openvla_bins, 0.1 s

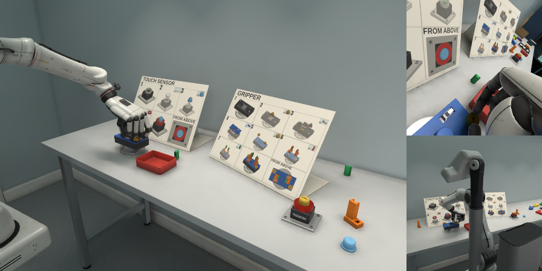R -275 20 1173, 5 93 36, 94 7 -32, 7, tips 19 45 154, 25 84 156, 9 64 89, -15 61 80, -31 60 73. Base. Camera 521, -1 -93 -37

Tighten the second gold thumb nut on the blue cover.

128 128 128 129 131 128 0 128 128 128 128 128 128 128 128 128 128 128 128 128 128 128 128 128 128
